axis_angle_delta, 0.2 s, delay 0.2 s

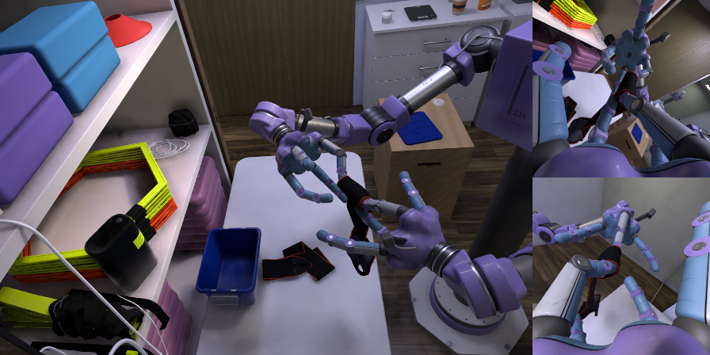R 721 -130 541, 0 98 -20, 87 -9 -48, 27, tips 0 -25 177, 144 0 160, 0 22 179, -146 0 158. L 701 -54 534, 1 -99 -14, 6 -14 99, 0, tips 0 5 182, 115 0 177, 4 -14 183, -123 0 175. Camera 1078 303 1140, -30 -66 -69, -83 54 -15

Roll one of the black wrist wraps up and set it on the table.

right position: 0.3 0.3 1.7; rotation: -0.01 -0.98 0.20 46.9; gripper: 2.4; thumb: 0.0 0.3 0.1; index: 0.4 0.0 -0.4; middle: 0.0 0.0 0.0; ring: 0.0 0.0 0.0
left position: 0.0 0.0 0.0; rotation: 0.20 -0.88 -0.43 0.1; thumb: 0.0 -1.1 -0.6; index: 0.1 0.0 0.0; middle: -0.4 2.0 -1.1; ring: -0.5 0.0 -0.4
